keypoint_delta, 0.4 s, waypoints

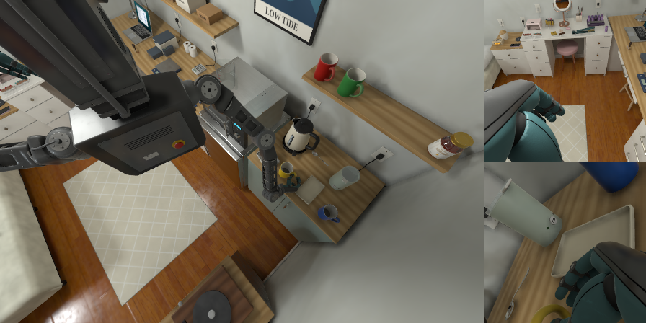R 303 1069 356, 42 22 88, 81 35 -47, 23, tips 15 28 125, 24 65 125, 6 66 125, -10 40 66. L -785 434 557, 37 90 25, 86 -22 -46, 96, tips 15 12 123, 21 -106 124, 4 -106 125, -13 -107 122. Base. Camera 2000, -3 92 40, 100 3 0

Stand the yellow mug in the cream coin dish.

R499499501511505493493498502t500506500i500496500m500495500r500500500 L500501500 B500500500
